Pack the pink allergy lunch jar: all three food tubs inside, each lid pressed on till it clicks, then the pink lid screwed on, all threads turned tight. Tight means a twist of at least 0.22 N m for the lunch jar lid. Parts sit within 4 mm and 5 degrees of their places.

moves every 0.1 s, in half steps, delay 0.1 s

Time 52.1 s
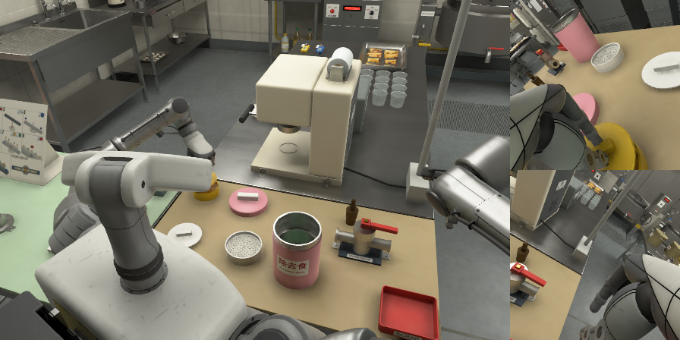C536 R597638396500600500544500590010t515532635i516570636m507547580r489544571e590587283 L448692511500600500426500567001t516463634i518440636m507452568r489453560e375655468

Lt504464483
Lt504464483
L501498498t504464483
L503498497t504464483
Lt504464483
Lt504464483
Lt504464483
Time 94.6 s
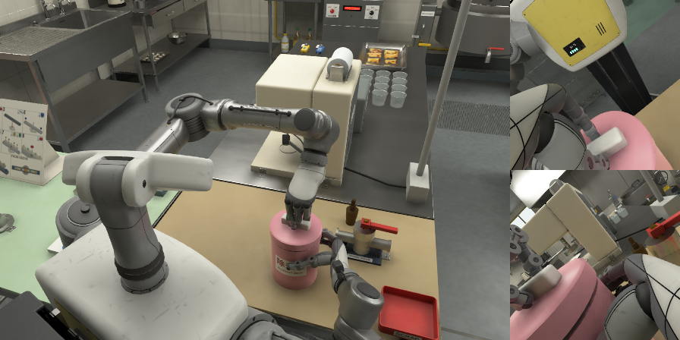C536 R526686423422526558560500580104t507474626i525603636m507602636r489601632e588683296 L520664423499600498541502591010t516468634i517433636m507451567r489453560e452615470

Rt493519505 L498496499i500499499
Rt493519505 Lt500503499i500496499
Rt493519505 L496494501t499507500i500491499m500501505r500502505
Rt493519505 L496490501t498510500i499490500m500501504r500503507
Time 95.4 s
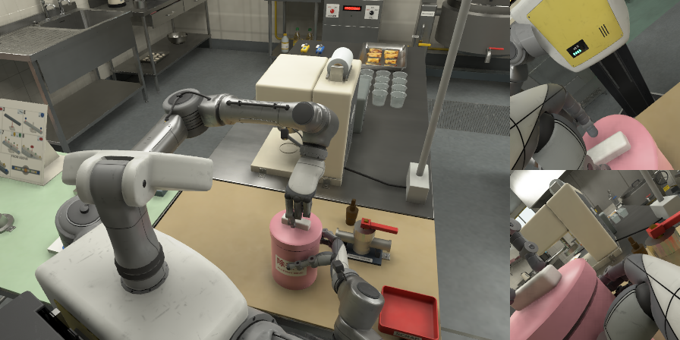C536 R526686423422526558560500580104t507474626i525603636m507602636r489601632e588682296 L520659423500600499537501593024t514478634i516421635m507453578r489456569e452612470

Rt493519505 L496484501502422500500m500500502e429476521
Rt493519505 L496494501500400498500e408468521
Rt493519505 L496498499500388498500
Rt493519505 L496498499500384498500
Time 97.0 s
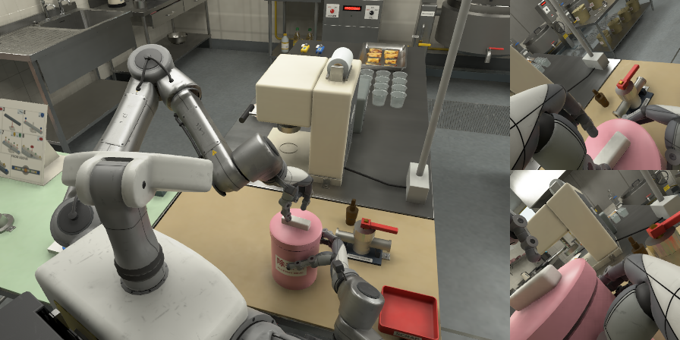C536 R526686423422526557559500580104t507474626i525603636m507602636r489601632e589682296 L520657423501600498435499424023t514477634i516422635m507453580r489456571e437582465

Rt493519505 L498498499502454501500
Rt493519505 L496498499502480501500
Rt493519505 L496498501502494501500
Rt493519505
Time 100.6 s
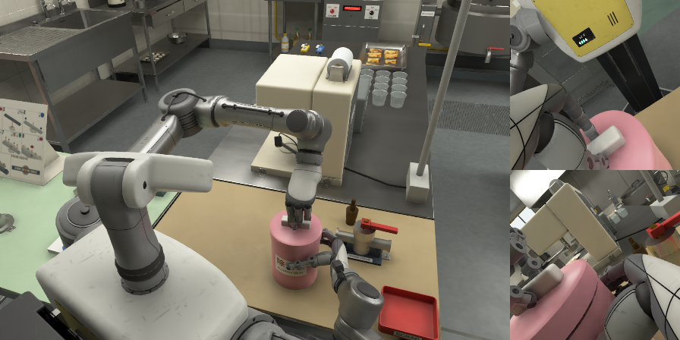C536 R526686423422526558560500580104t507474626i525603636m507602636r489601632e589683296 L520665423500600500533500595007t516466634i517435635m507452568r489454560e448613471

Rt493519505 Lt503467486
Rt493519505 Lt503467486
Rt493519505 Lt503467486
Rt493519505 Lt503467486
Rt493519505 L498498499t501482494i503518493
Rt493519505 Lt500499500i500501500
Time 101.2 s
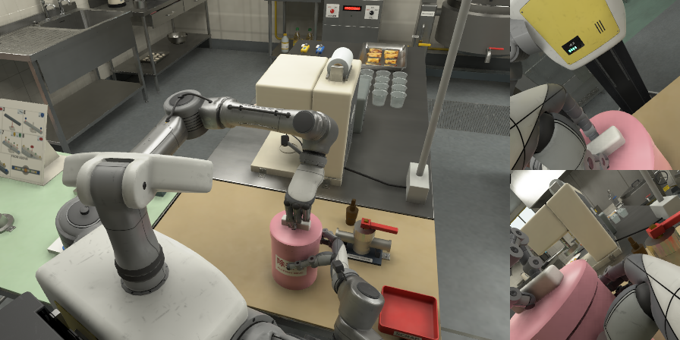C536 R526686423422526558560500580104t507474626i525603636m507602636r489601632e589683296 L520665423500600500541500591007t516466634i517434635m507452568r489454560e452613470

Rt493519505 Lt500501500i500499500
Rt493519505
Rt493519505 L498496499t500500499
Rt493519505 Lt500501500i500500499
Rt493519505 Lt500504500i500496500m500500501r500500501
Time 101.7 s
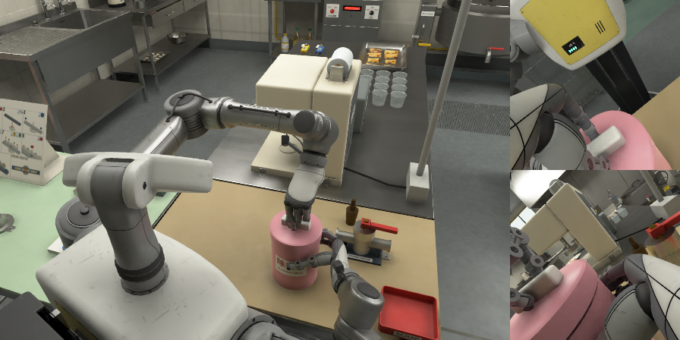C536 R526686423422526558560500580104t507474626i525603636m507602636r489601632e589683296 L520665423500600500541500591010t515468634i517432635m507452568r489454560e452613470

Rt493519505 L498496499t499508500i500491500m500500502r500502505
Rt493519505 L498488499t499508500i500490500m500501508r500503507
Rt493519505 L496476499m499500506r500503507
Rt493519505 L496468501500492500500t500502500i500498500m499500507r500501506
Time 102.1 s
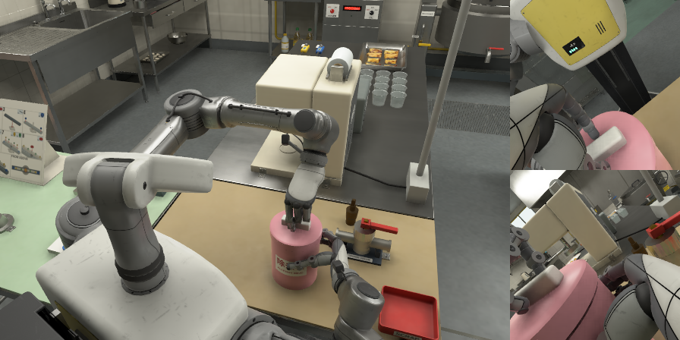C536 R526686423422526558560500580104t507474626i525603636m507602636r489601632e589683296 L520664423500600500541500591021t514475634i517424635m507452571r489456565e452612470

Rt493519505 L499466502500474500500m500501506r500500504
Rt493519505 L499474502500448500500m500500502e458474512
Rt493519505 L496486501502418500500m500500502r500500501e428466519
Rt493519505 L496496501502398500500m500500502e406466522
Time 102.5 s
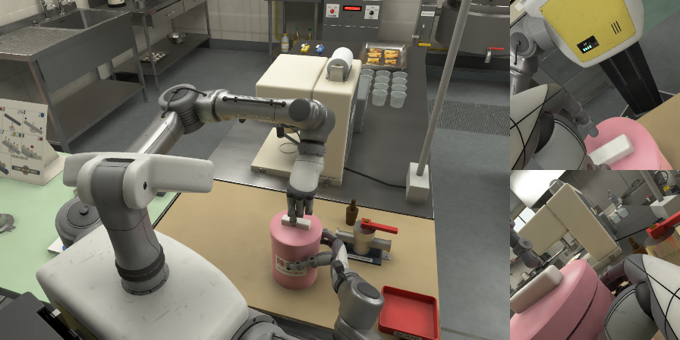C536 R526686423422526558560500580104t507474626i525603636m507602636r489601632e589683296 L520658423499600500524500597024t514477634i517422635m507453579r489457571e448608471

Rt493519505 L496498501500386498500m500500502e398452513
Rt493519505 L496498499499384496500m500500501
Rt493519505 L496498499501388496500
Rt493519505 L496498499501396496500e439400467
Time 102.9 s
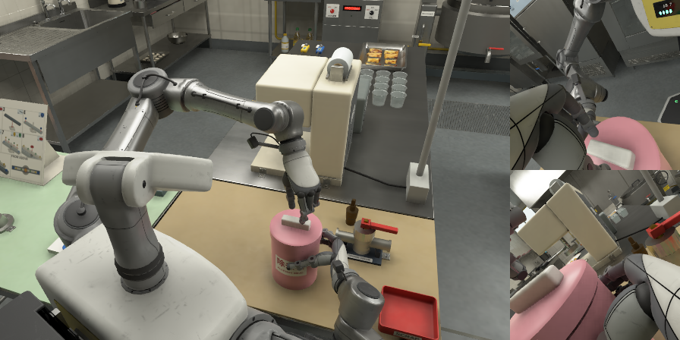C536 R526686423422526557560500580104t507474626i525603636m507602636r489601632e589682296 L520657424498600501450498587024t514477634i517422635m507453580r489457571e429597473

Rt493519505 L498498499499406496500
Rt493519505 L495496495499416496500
Rt493519505 L494500493500416498500e491506504
Rt493519505 L495500497501406498500e511540520
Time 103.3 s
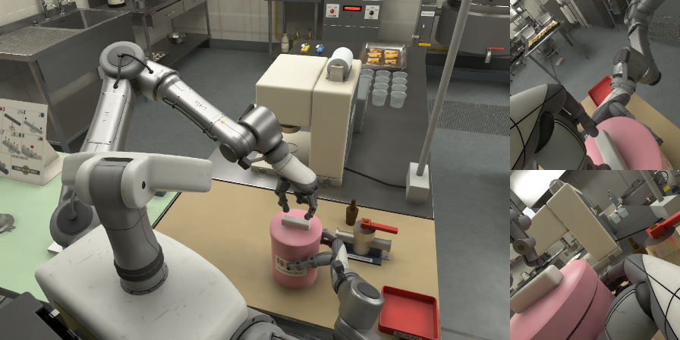C536 R526686423422526557560500580104t507474626i525603636m507602636r489601632e589683296 L520657424498600501407498536024t514477634i517422635m507453580r489457571e420580466

Rt493519505 L498500500501396496500
Rt493519505 L500498498503390495500
Rt493519505 L501498496503386497500e595468468
Rt493519505 L501498496504386499500
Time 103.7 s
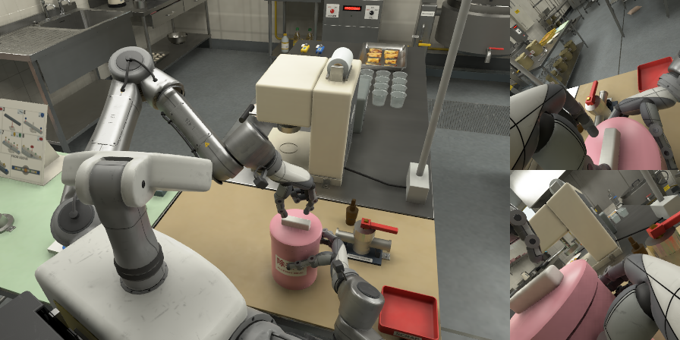C536 R526686423422526557559500580104t507474626i525603636m507602636r489601632e589682296 L520657423499600499405499467024t514477634i517422635m507453580r489457571e426584468

Rt493519505 L500498498502396501500
Rt493519505 L498498499502420501500e579464449
Rt493519505 L496498499504448501500
Rt493519505 L496498499504474501500
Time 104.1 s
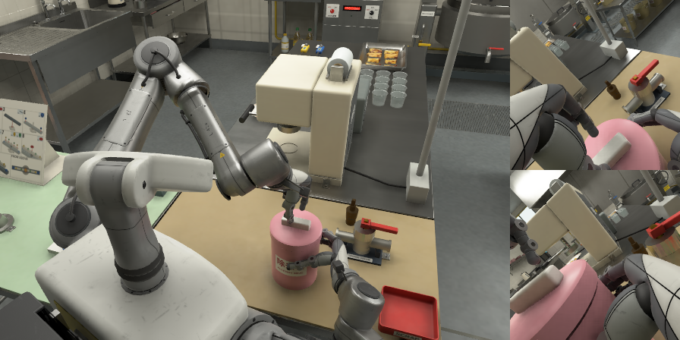C536 R526686423422526557559500580104t507474626i525603636m507602636r489601632e588683296 L520657423500600499449499414024t514477634i517422635m507453580r489457571e444576458

Rt493519505
Rt493519505
Rt493519505
Rt493519505 L496502499t500499500i499502500
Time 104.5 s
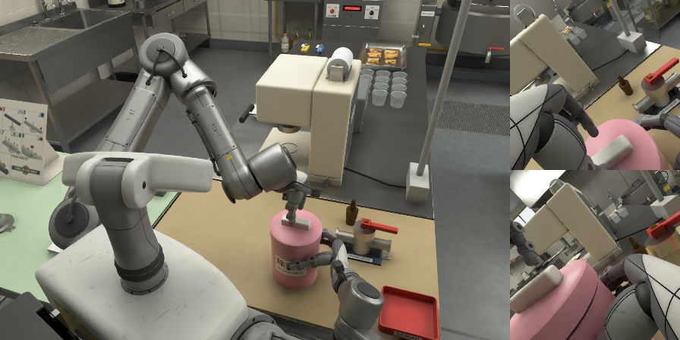C536 R526686423422526557559500580104t507474626i525603636m507602636r489601632e589682296 L520657423500600500459500409024t514477634i517422635m507453580r489457571e448574456

Rt493519505 L496512499t501496501i500504500
Rt493519505 L494522499i500504500
Rt493519505 L496528501t501496500i500505500
Rt493519505 L496526501t501495500i500504500
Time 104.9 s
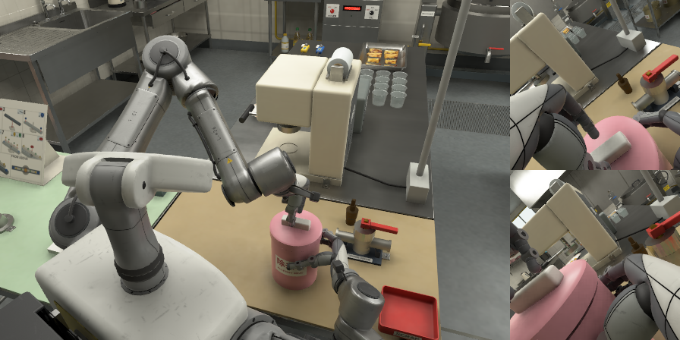C536 R526686423422526557559500580104t507474626i525603636m507602636r489601632e589682296 L520660423500600500459500409019t515474634i517425635m507453580r489457571e449575456

Rt493519505 L498520499t501495500i500505500
Rt493519505 L496512499i500505500
Rt493519505 L496506499500504498500t501496500i500505500
Rt493519505 L496500501500508498500t501496500i500505500
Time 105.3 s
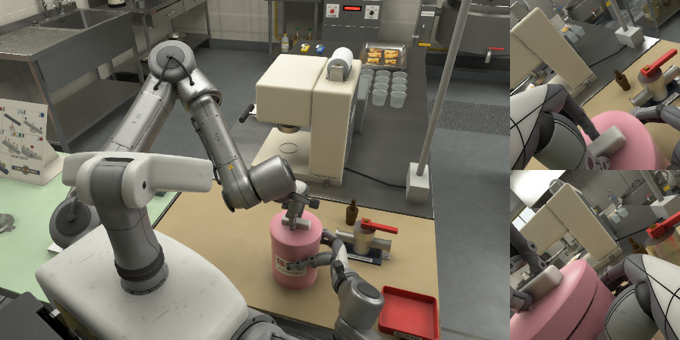C536 R526686423422526557559500580104t507474626i525603636m507602636r489601632e589682296 L520664423500600500459500409011t515469634i517431636m507453580r489457571e451578457

Rt493519505 L498498500500512500500t500501500i500503500
Rt493519505 L498498499500522500500t501490497i502510497m500500499
Rt493519505 L498500499500544500500t503476491i504522491m500500497r500500497
Rt493519505 L496500499500566500500t504464485i506533484m500500496e437526539
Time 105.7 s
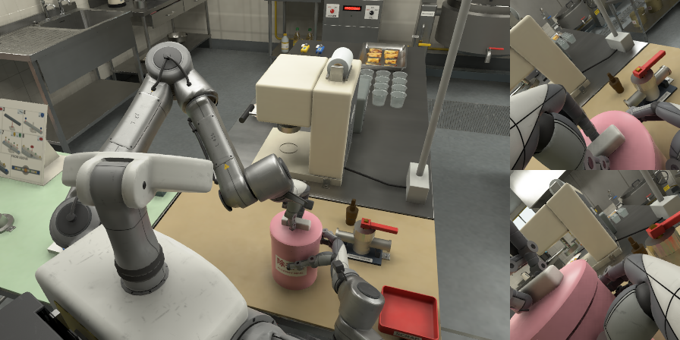C536 R526686423422526557560500580104t507474626i525603636m507602636r489601632e589682296 L520664423500600501448500415008t516468634i517433636m507453579r489457571e449580459

Rt493519505 L496500501498586500500t504465485i506533483r500500497
Rt493519505 L498500499498600500500t504465485i506534483m500500497r500500497e402538547
Rt493519505 L496500499498608499500t504466485m500500497r500500497
Rt493519505 L496500499498608499500t504465485m500500497r500500497e417518523
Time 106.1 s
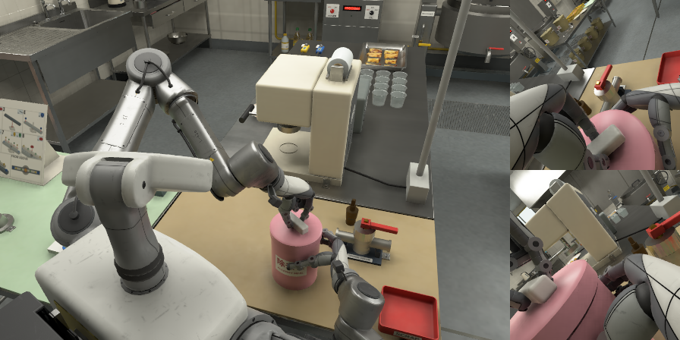C536 R526686423422526557560500580104t507474626i525603636m507602636r489601632e589682296 L520665423499600501408499461007t516466634i517434635m507453575r489457567e434585467

Rt493519505 L496500499498600499500t504466485m500500497r500499497
Rt493519505 L495502497498592500500t504466485m500500497r500499497e477456481
Rt493519505 L496500499496582501500t504466485m500500497r500499497
Rt493519505 L498500500498572499500t504466485m500500497r500499498e512470483
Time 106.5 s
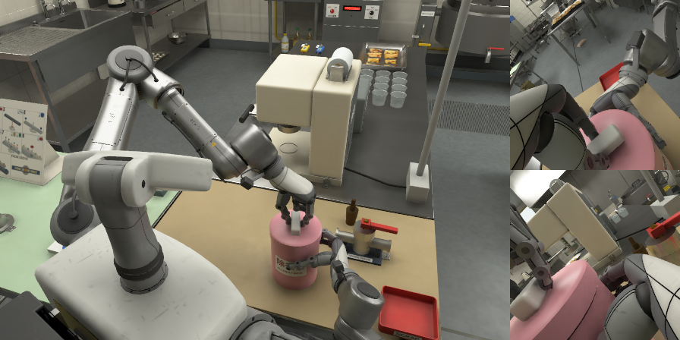C536 R526686423422526557559500580104t507474626i525603636m507602636r489601632e588682296 L520665423499600502404499529006t516466634i517434635m507452571r489456563e422584468

Rt493519505 L500500500498566499500t504466485m500499497e511540520
Rt493519505 L498500500500572500500t504466485r500498499e517606547
Rt493519505 L496502499499590502500t504466485
Rt493519505 L496500499499604502500t504466485
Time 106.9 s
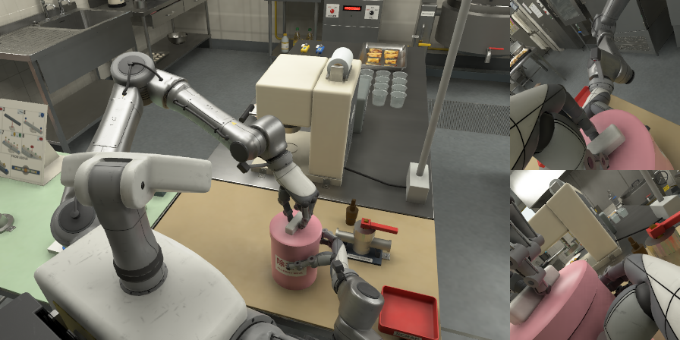C536 R526686423422526557560500580104t507474626i525603636m507602636r489601632e589682296 L520665423501600502430499572007t516466634i517434635m507452568r489454561e424588470

Rt493519505 L497500497499610502500t503467485
Rt493519505 L495500497499610502500t504467485e595562494
Rt493519505 L495500497499610504500t504466485
Rt493519505 L495500497499602504500t504467485
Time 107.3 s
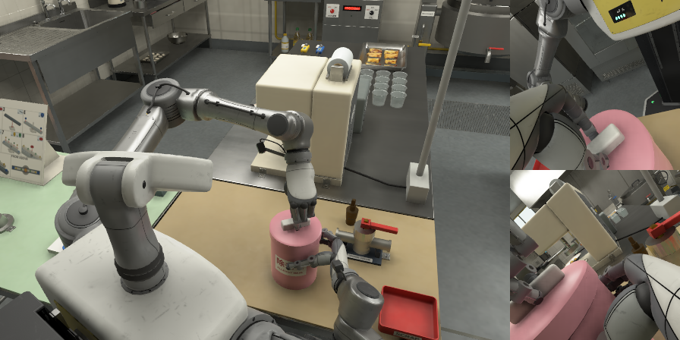C536 R526686423422526558560500580104t507474626i525603636m507602636r489601632e589683296 L520665423501600500499500600007t516465634i517434635m507452568r489453560e438606474

Rt493519505 L495500497501588504500t504467486e586524472
Rt493519505 L495500497500570502500t504467486
Rt493519505 L495500497502550501500t504467486e546500479
Rt493519505 L495500497500532502500t503467486e531488483
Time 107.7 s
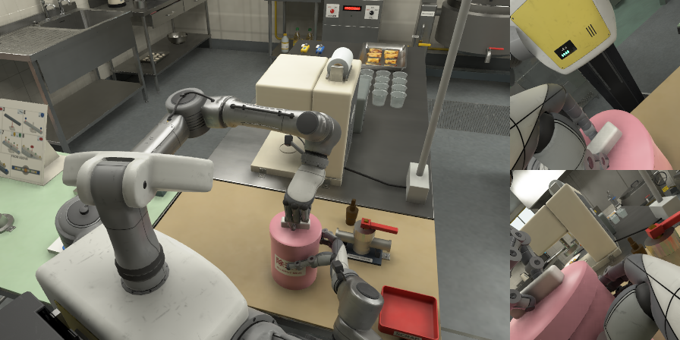C536 R526686423423526558560500580104t507474626i525603636m507601636r489600632e588683296 L520665423501600500551500586007t516465634i516432636m507452568r489453560e453612469

Rt493519505r500495501 L495500497500518502500t503467486
Rt493519505 Lt503468486
Rt493519505 Lt503468486
Rt493519504r500497500 Lt503468486
R498498500500500500500t493519504 Lt503468486
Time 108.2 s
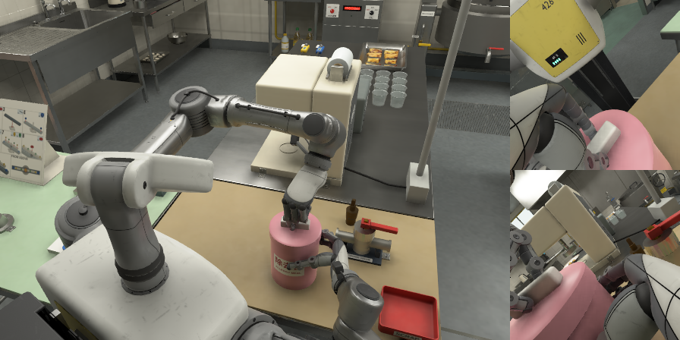C536 R526686422423526559561500579104t507475627i525602636m506601636r489599632e588683296 L520665423500600500558500582007t516465633i516431636m507452568r489453560e456610468

Rt493519504 Lt503468486
R496498501t493519505 Lt503468486
Rt493519505 Lt503468486
Rt495515505i500485501m500489500r500498500 Lt501478492i504525490
Rt499503501i500497500m500497500r500499500 Lt500495499i501506499
Rt500499500i500501500m500501500r500501500 L495498497t500501500i500499500
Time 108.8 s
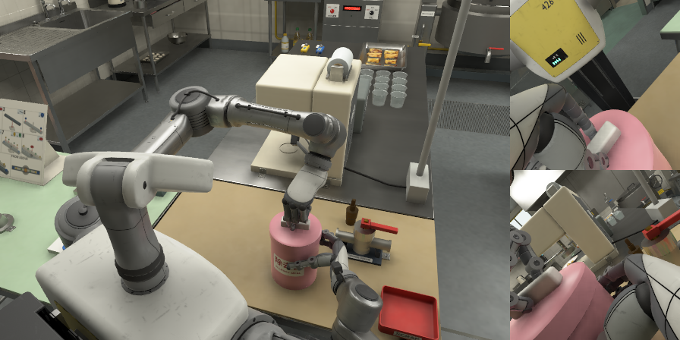C536 R527686422424526560562500578104t507475627i525602636m507601636r489599632e588684295 L520665423500600500558500581007t516465633i516431636m507452568r489453560e456610467

hold
Rt500499499i500500501m500501500r500501500 Lt500501500
Rt500498498i500500501r500501500 L497496497i500500499
Rt500497494i500503500m500503500r500504500 L497496497t500502500i500497500
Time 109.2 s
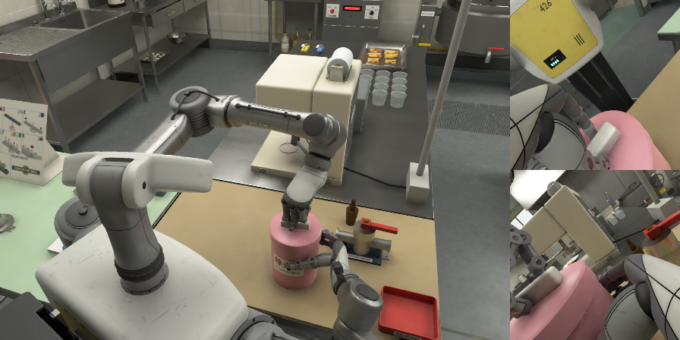C536 R526686422424526559561500579104t507473626i525605636m507603635r489601632e588683295 L520665423500600500560500580011t516468634i516429636m507452568r489453560e457610467

Rt500494492i500511497m500511500r500511500 Lt499506500i500493500m500502503r500502504
Rt500492491i500517493m500518496r500517496 L497492497t498510500i500492500m500503505r500501506
Rt500493492i500520488m500515493r500519492 L498484499t498509500i500495500m500501509r500501506
Rt500493493i500518487m500518487r500522486 L496472501t499504500i500499500r500501506
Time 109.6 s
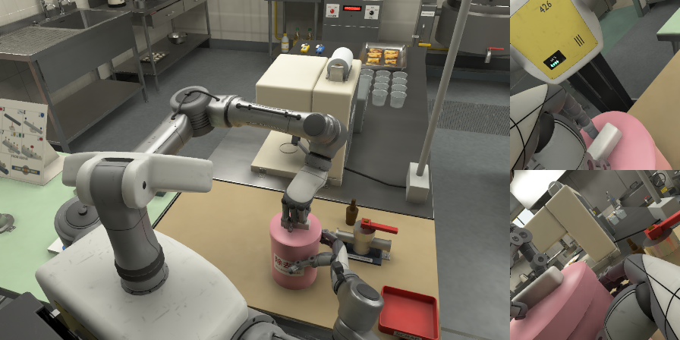C536 R526686422423526559561500579104t506465617i525615634m507614635r489612631e588683296 L520664423500600500560500580019t515474634i516423636m507454571r489455564e457609467

Rt500494493i500515488m500516487r500520485 L496452501500498500500t500499500m500499506r500502505
R498498499t500494493i500515486m500516487r500517486 L496434499502492500500t500498500
R503492495500498500500t500494493m500511490 L497432497502482500500e487458495
R512486489500496500500t500495495i500506494m500508493r499506494 L497438497500472500500m499500501e479462499
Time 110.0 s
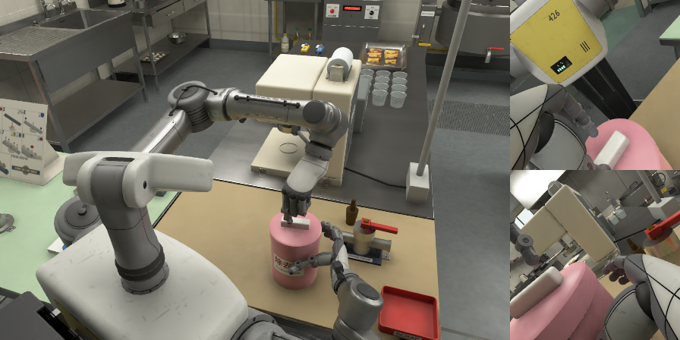C536 R526686423423526559561500579104t506462616i525636618m507635619r489637614e588683296 L520656423500600500558500581023t514477634i516422636m507453579r489457571e456605466

R524476480t500498498 L498448500498466500500e474468502
R536466471t500499499 L496456501500466500500
R548456460 L496464501500470500500
R554452457 L498470499500474500500
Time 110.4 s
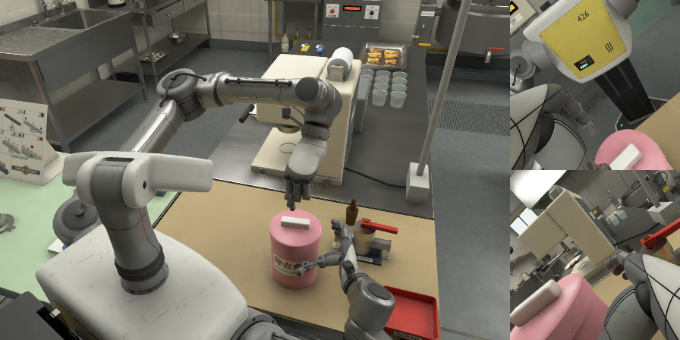C536 R531681419422526557560500580104t506461615i525642612m507642613r488643608e591676291 L520645423500600501540500592023t514477634i516422636m506453580r489457571e451597466

R550454460 L498480499500482498500
R540462468 L496488499500490498500
R528474479
R515484486 L496498501498498500500
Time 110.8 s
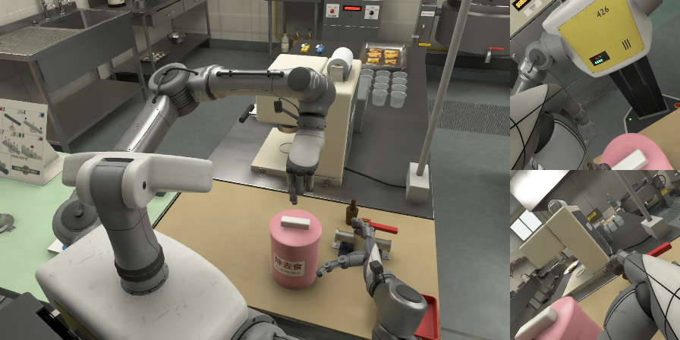C536 R542673411422526557559500580104t506461615i525642612m507642613r488643608e593663279 L520640423500600501527499596023t514477634i516422636m506453580r489457571e447594467

R505492495502500500500
R500498498 L498498499500500500500
hold
hold
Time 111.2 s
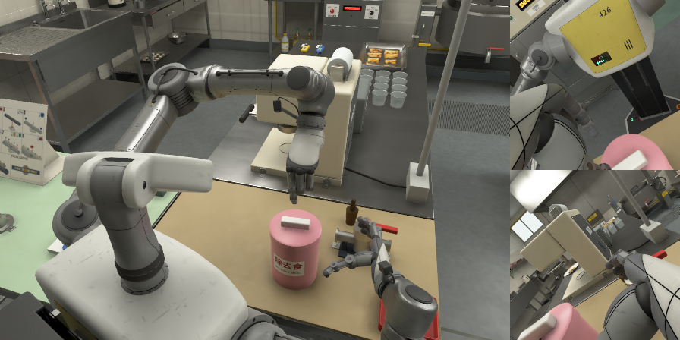C536 R544671409422526557559500580104t506461615i525642612m507642613r488643608e593661276 L520640423500600500526500597023t514477634i516422636m506453580r489457571e447595467

hold
hold
hold
hold
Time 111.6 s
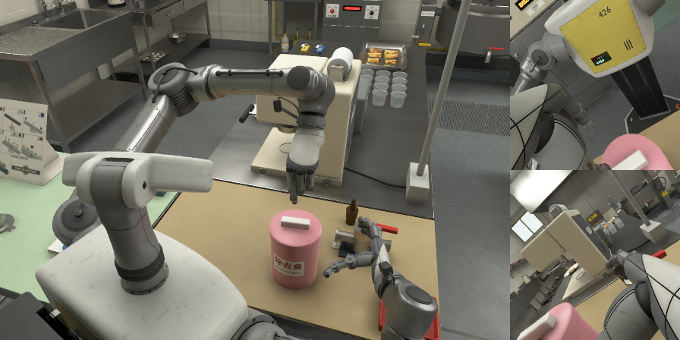C536 R544671409422526558559500580104t506461615i525642612m507642613r488643608e593661276 L520640423500600500526500597023t514477634i516422636m506453580r489457571e447594467

hold
hold
hold
hold
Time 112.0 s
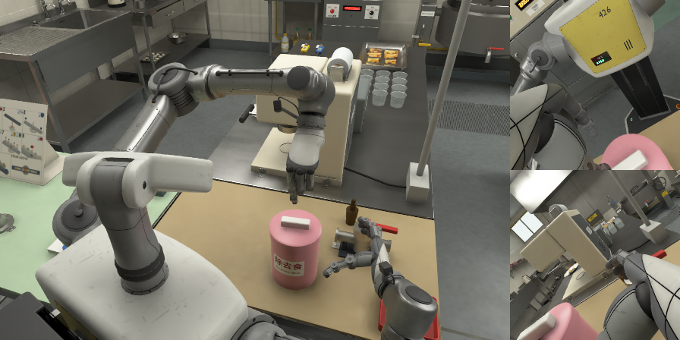C536 R544671409422526558559500580104t506461615i525642612m507642613r488643608e593661276 L520640423500600500526500597023t514477634i516422636m506453580r489457571e447594467

hold
hold
hold
hold
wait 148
done
